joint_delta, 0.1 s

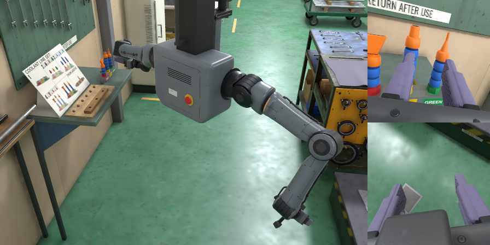R joints 11 80 -120 98 63 -16 86, 145 -516 614, 67 -6 -74, -15 -99 -6, 70. L joints -14 82 -13 70 -36 -93 -24, 238 906 934, -35 93 8, 94 35 3, 39. Torso joints 334. Base. Camera -978 -917 1791, 60 60 -53, 71 -71 -1

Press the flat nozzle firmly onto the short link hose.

R499500500500501500500500 L431461684508333489578500 B500500500
